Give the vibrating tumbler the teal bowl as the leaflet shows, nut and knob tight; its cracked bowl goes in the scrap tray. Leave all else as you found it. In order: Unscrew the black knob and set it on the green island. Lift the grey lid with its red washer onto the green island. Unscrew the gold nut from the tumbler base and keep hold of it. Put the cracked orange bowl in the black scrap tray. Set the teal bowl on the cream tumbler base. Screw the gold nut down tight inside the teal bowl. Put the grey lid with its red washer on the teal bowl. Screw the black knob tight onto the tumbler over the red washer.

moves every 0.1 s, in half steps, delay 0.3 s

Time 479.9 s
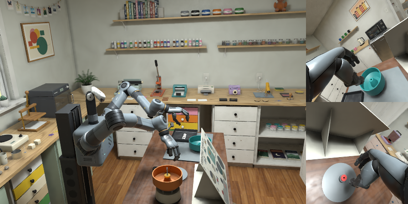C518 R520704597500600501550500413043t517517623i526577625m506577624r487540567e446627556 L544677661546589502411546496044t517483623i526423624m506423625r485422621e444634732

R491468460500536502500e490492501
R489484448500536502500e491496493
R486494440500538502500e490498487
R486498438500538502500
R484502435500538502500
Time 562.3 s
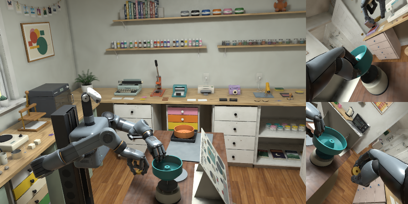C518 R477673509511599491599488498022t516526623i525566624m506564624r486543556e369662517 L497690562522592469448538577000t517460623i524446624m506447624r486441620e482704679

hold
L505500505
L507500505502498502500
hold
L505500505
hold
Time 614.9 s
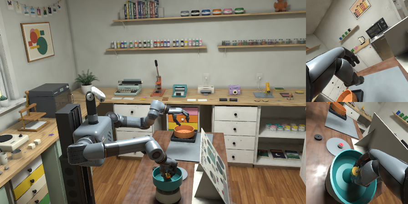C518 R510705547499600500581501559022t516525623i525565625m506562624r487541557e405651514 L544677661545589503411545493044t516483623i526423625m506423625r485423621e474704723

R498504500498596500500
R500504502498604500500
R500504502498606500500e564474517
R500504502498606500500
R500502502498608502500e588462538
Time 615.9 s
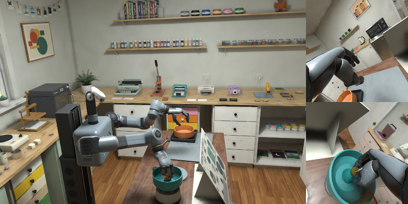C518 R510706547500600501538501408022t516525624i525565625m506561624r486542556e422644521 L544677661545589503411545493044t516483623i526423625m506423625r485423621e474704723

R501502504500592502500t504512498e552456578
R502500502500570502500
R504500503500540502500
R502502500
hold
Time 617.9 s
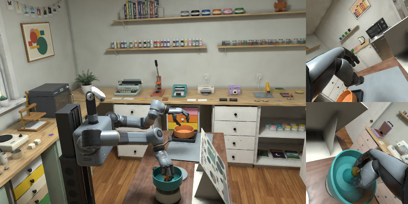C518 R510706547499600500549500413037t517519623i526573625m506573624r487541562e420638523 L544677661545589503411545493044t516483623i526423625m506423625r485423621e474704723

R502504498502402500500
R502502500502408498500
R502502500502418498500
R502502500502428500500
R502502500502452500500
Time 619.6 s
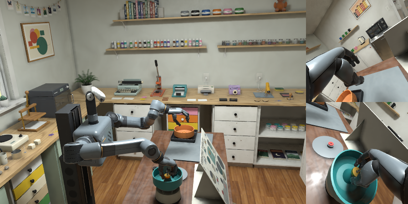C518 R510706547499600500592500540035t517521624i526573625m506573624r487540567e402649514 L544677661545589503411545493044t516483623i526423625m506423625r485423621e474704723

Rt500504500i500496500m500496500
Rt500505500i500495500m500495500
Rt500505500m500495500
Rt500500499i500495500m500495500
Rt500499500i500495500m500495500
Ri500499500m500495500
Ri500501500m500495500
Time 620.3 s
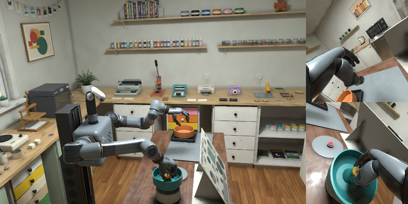C518 R510706547499600500592500540028t517523624i525568625m506568624r487540567e402649514 L544677661545589503411545493044t516483623i526423625m506423625r485423621e474704723

Rt500503500i500498500m500499500
Rt501513497i499493498m500496498r500500498
Rt501518496i499491498m500494497r500500497
R500502500500506500500t501516496
R500500500500520500500t501518495i499490497m500493496r500500497
R500500500500532500500t502520495i499489497m500492497r500500497
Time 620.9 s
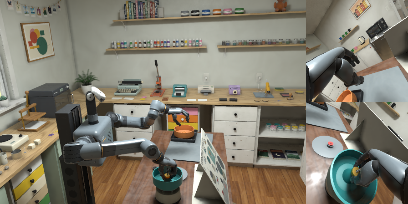C518 R510706547499600500592500540024t517523624i525566625m506563625r487540566e402649514 L544677661545589503411545493044t516483623i526423625m506423625r485423621e474704723

R502500500498538500500m500492497r500500497
R502500500498540500500r500500497
R500500500500540500500t505519495r500500497
R502498502500534500500t505522493i499488496m500492496
R502498502500520500500t505525492i499486496m500491496r500501498
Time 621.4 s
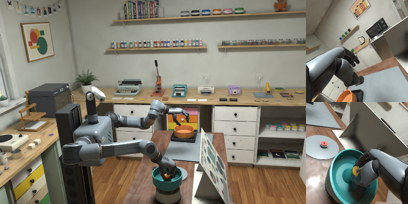C518 R510706547499600500598501521021t515526623i525565625m506562624r487540561e401650514 L544677660545589503411545493044t516483623i526423625m506423625r485423621e474704723

Rt505527491i499486495m500490495r500501498
hold
Ri499486495r500501499
R502498502500504498500m500491496
R502498502500518498500
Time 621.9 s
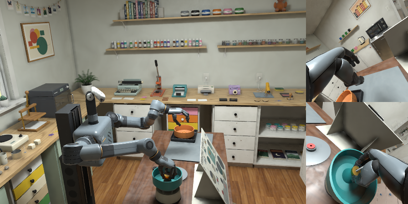C518 R510706547499600500600501497019t515526623i525564625m506560623r487541558e401650514 L544677660545589503411545493044t516483623i526423625m506423625r485423621e474704723

R502496502500532500500
R502496502500536500500e513486506
R502496502498538500500
R501496504498538500500t508526491r500501500
R502496502500534500500
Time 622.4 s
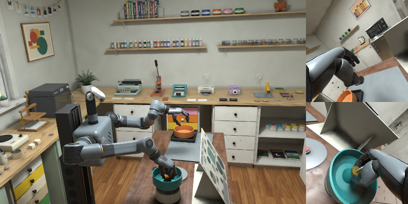C518 R510707547499600501598501481019t514527623i525564624m506560623r487542557e402650514 L544677660545589503411545493044t516483623i526423625m506423625r485423621e474704723

R502496502500520500500
hold
hold
R502496502500516500500
R502496502500530500500
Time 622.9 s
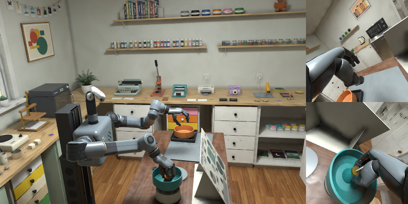C518 R510707547499600500590500457019t514527623i525564624m506561624r486543557e406647515 L544677660545589503411545493044t516483623i526423625m506423625r485423621e474704723

R501496504500536500500t510526491m500489495
R502496502500538500500e526478516
R503496504500540500500
R503494506500536500500i499485495m500493497
R505494507500522500500
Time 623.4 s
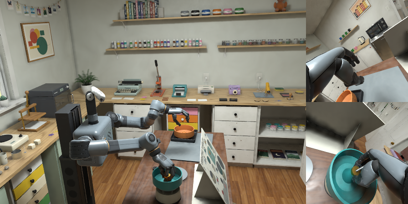C518 R509707547500600500580500439018t513527623i525564624m506560624r486543557e409646516 L544677660545589503411545493044t516483623i526423625m506423625r485423621e474704723

hold
Rt512525491
hold
Rt509519494i499488496m500496498
Rt502506499i500496499m500499500 L503504506
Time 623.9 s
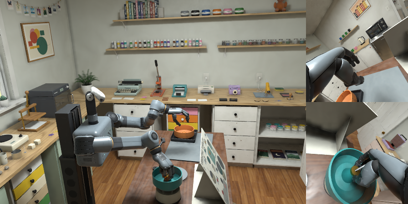C518 R509707546499600500565501424016t513528623i525565625m506558623r486543557e414643519 L543677660545589503411545493044t516483623i526423625m506423625r485423621e474704723

R511494508500494498500t499499500i500501500m500501500
R509496507500482498500t499499500i500501500m500502500
R505498505500470500500t501499500i500501500m500503500 L502506502
R503500504500468500500t501500500i500502500m500503500
R503502504500470500500t502496500i501505500m500507500r500499501
R501504504500458500500t503495500i501506500m500511501r500499505
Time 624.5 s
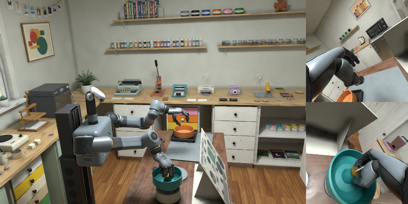C518 R509706546500600500569500428021t512524623i525567625m506559623r486543557e413643518 L544677661545589503411545493044t516483623i526423625m506423625r485423621e474704723

R500504502500448500500t505495500i500504500m500511501 L502502500
R498504498500464500500t503499501m500506501r500499505
R499502496500486500500t501502500r500499505
Rr500499504
R502502502r500499503
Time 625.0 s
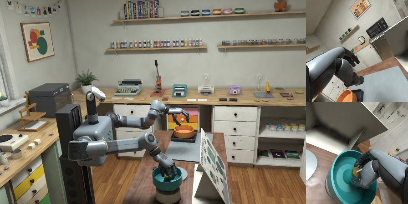C518 R510706548500600500591500458036t516519623i526573625m506571624r487542561e406648515 L544677661545589503411545493044t516483623i526423625m506423625r485423621e474704723

hold
hold
R502502502t500504500i499494499m500495500 L500502502
R502502502
Rt500504500i499494500m500495500
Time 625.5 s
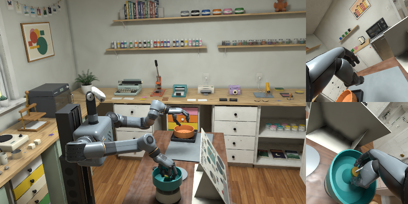C518 R510706547500600500593500463035t517521623i526573625m506573624r487540566e404648515 L544677661545589503411545493044t516483623i526423625m506423625r485423621e474704723

Rt500498500i500496500m500495500
Ri500496500m500495500
Ri500501500m500495500
Ri500501500m500495500
Rm500495500
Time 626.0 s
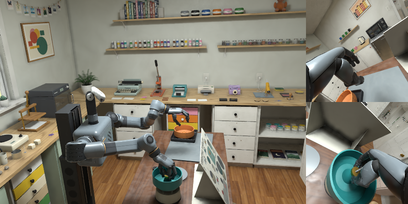C518 R510706547500600500593500463027t516523623i525567625m506567625r487540566e404648515 L544677661545589503411545493044t516483623i526423625m506423625r485423621e474704723

Rm500495500
Rt501511499i500494499m500496498r500500499
Rt502521495i499489497m500492495r500500497
Rt502524493i499488496m500490494
R500502502500508500500t502518495i499491497m500492496r500500497
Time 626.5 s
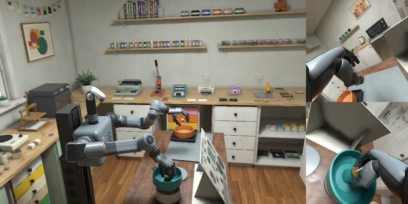C518 R510706547500600500593500463026t516521623i525567625m506561625r487540566e405648515 L544677661545589503411545493044t516483623i526423625m506423625r485423621e474704723

R500502502500524500500t502519495i499489497m500490496r500500497
R500502502500534500500e521480511
R500502502500538500500r500500497
R500500502500540500500t505522494i499488497m500488495
R500502502500540500500t507525493i499487496m500486494r500501497
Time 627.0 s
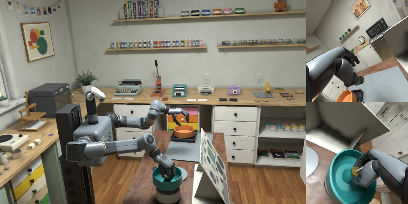C518 R510706547500600500590500456020t515525623i525565624m506560624r487540562e406648515 L544677661545589503411545493044t516483623i526423625m506423625r485423621e474704723

R500500502500532500500t508527491i499486495m500485493
Rr500501498
Rt510527491r500501499
Rr500501499
hold
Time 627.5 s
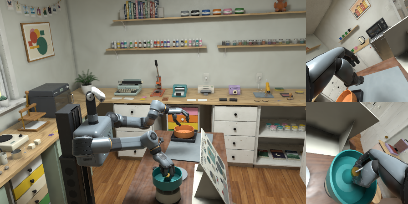C518 R510706547500600500571500429020t512525623i525563624m506560625r487541558e412643518 L544677661545589503411545493044t516483623i526423625m506423625r485423621e474704723

R501502504500510502500
R501500504500524502500
R501500504500532500500t510527491i499485495m500488494r500501500
R501500506500536500500
R503500506500528500500m500491496
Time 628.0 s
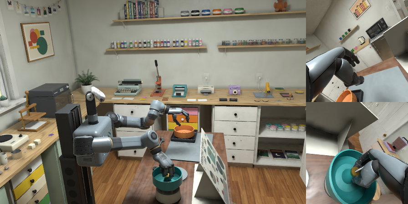C518 R509706546500600500568500426019t513526623i525564624m506559624r486542557e413643519 L544677660545589503411545493044t516483623i526423625m506423625r485423621e474704723

R507500507500514500500t510526491i499483494m500496498
R509500509 L503504504
hold
hold
Rt505513497i499491498m500498500
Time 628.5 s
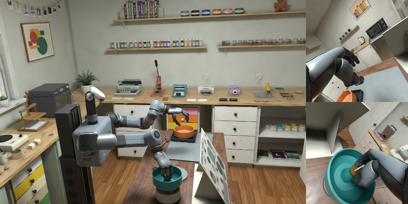C518 R508706546499600500548500412014t514528622i525565625m506553622r486543557e419641521 L543677660545589503411545493044t516483623i526423625m506423625r485423621e474704723

Rt500499500i500499500m500499500
R511500508i500501500m500501500
R509500505t501499500i500501500m500501500 L504506503
Rt501499500i500502500m500502500
Rt502499500i500502500m500502500
Rt503493500i501508499m500515500r500498504
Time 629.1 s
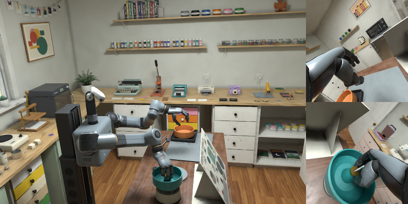C518 R509706546499600500548500412019t513525623i525567625m506556623r486543557e419640522 L543677660545589503411545493044t516483623i526423625m506423625r485423621e474704723

Rt504486500i501512499m500524500r500498506 L504504501
Rt504485500i501510500m500527500r500498507
R500504500t501494500m500513501r500499505
Rt500501500m500501501r500499504
L500502498
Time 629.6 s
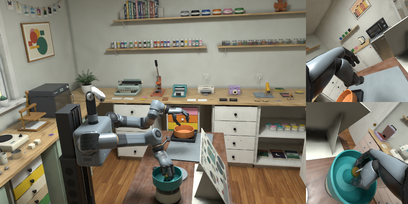C518 R510706547499600500548500412044t516515623i526577624m506575623r487541561e420640522 L544677661545589503411545493044t516483623i526423625m506423625r485423621e473704723

R498496500t500502501
R500488500e494490503
R502476502e493486505 L500502502
R501464504
R502450502 L499502504
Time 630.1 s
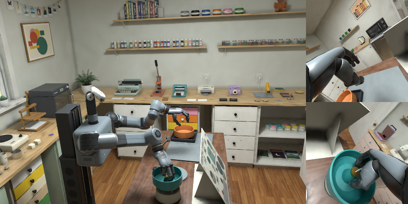C518 R509705547500600500548500412050t517513623i527580625m506581624r487540566e419640522 L544677660545589503411545493044t516483623i526423625m506423625r485423621e474704723

R500438502
R502436516501496496500
R508446543500492488500
R515464573498488482500e506478517
R520486591497484477500e515478520
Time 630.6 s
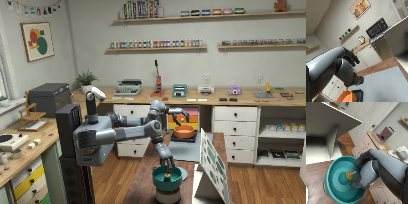C518 R510692547500600500548500412050t517513624i527580625m506581624r487540566e417638523 L544677661545589503411545493044t516483623i526423625m506423625r485423621e474704723

R521498600498482473500e521482521
R523502602498480471500e525484522
R521506600499480474500e533484527
R521512600499482478500e538484531
R520526593498484486500e548488537
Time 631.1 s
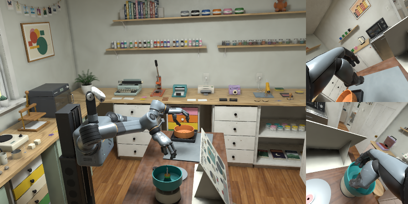C518 R514685569520598500559488420050t517513624i527580625m506581624r487540566e420633527 L544677661545589503411545493044t516483623i526423625m506423625r485423621e474704723

R521548584499484496500e553496539
R520570563499486508500e555502540
R513588536497492522500e552508535
R510594515496498532500e550514531
R507594505497500534500e545520528
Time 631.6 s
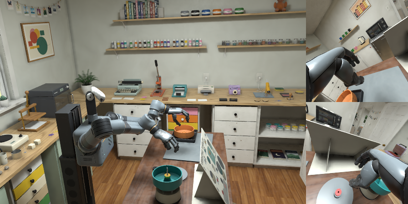C518 R519693594531595503569480430050t517513624i527580625m506581624r487540566e432630536 L544677661545589503411545493044t516483623i526423625m506423625r485423621e474704723

R506584501498500530500e537522523
R502572500499500524500e532520518
R502556500498500516500
R500540500
R500526500
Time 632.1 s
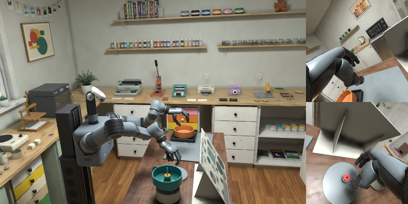C518 R520716597504600500573497432050t517513624i527580625m506581624r487540566e446635545 L544677661545589503411545493044t516483623i526423625m506423625r485423621e474704723

R500514498
R500506498
hold
hold
hold
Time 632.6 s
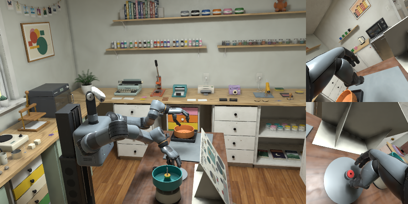C518 R520724597500600500573500432050t517513624i527580625m506581624r487540566e450638547 L544677661545589503411545493044t516483623i526423625m506423625r485423621e474704723

R502510502t500501500i500499500 L500502500
R502518500t500508499i500496500m500497500r500500499
R502526500t500502500i500498500m500498501r500500501
R502532500t500506500i500496500m500496500r500501500
R502532500t500498500i500501500m500499500r500500501
R502528500i500501500
R502522500m500501500
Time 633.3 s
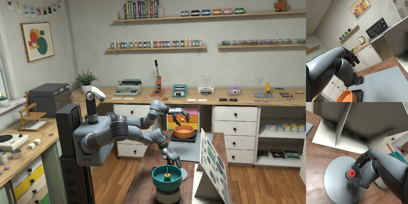C518 R520727597500600500573500432043t517518623i526577625m506579624r487540566e451640547 L544677661545589503411545493044t516483623i526423625m506423625r485423621e474704723

R500518500
R500512500
R500508500e497494504
hold
hold
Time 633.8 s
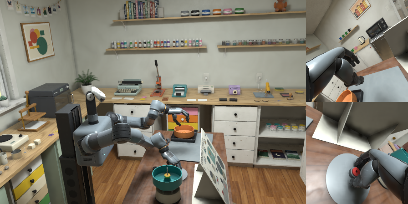C518 R520733597500600500573500432045t517516623i526578625m506578624r487540567e454643548 L544677661545589503411545493044t516483623i526423625m506423625r485423621e474704723

Rt500499500
hold
Rt500503500i500497500m500497500
Rt500505500i500495500m500495500
Ri499495500
Ri499494500m500495500
Rt500504500i499494500m500495500
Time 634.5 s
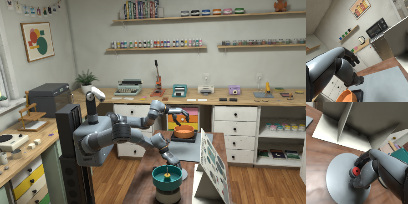C518 R520734597500600500573500432045t517516623i526577625m506577624r487540567e454642548 L544677661545589503411545493044t516483623i526423625m506423625r485423621e474704723

Rt500504500i499494500m500495500
Rt500504500i499494500m500495500
Rt500505500i500499500m500495500
Rt501500500m500495500
Rm500495500
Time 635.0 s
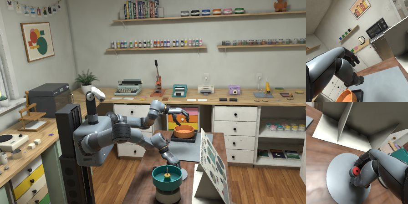C518 R520734597500600500573500432032t516520623i525569625m506569624r487540567e454642548 L544677661545589503411545493044t516483623i526423625m506423625r485423621e474704723

Rt501506499i500495499m500498499
Rt501517497i499490498m500495498r500500498
R500506502t502526493i499486496m500491495r500500497
Rt503528492i499485496m500489495r500500497
R500504500i499484495m500488495r500500497
R500494500r500500497
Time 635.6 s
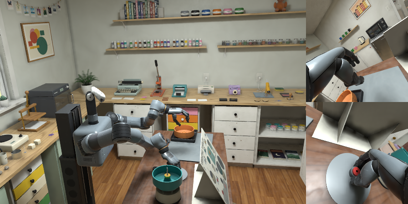C518 R520734597500600500573500432026t516522623i525567625m506564624r487540566e454642548 L544677661545589503411545493044t516483623i526423625m506423625r485423621e474704723

R500482500r500500497
R500464502r500500497
R500450502
R500434502r500501497e474466497
R498422502502504500500e472462498
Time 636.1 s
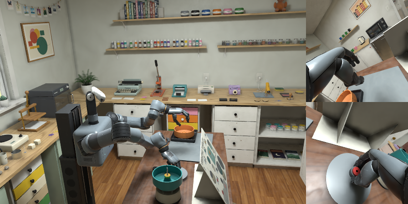C518 R521731597500600500573500432025t516523623i525566625m506564624r487540561e453642548 L544677661545589503411545493044t516483623i526423625m506423625r485423621e474704723

R498408502500506500500e470462498
R500398500500506502500r500501499e470464500
R500396502500506502500e471464504
R498396500500508500500e471466504
R494404485500508500500e468472498
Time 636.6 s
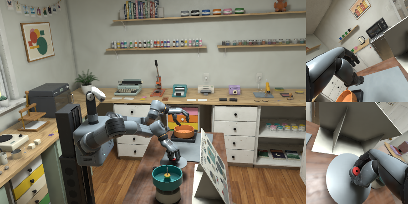C518 R520710597500600500571500430025t516523623i525566625m506564624r487541558e447634547 L544677661545589503411545493044t516483623i526423625m506423625r485423621e474704723

R490412466500510502500e463478489
R484438437500512502500e460488470
R479466414500514500500e453500455
R477488400500514500500e449510447
R476498396500514500500e449516447
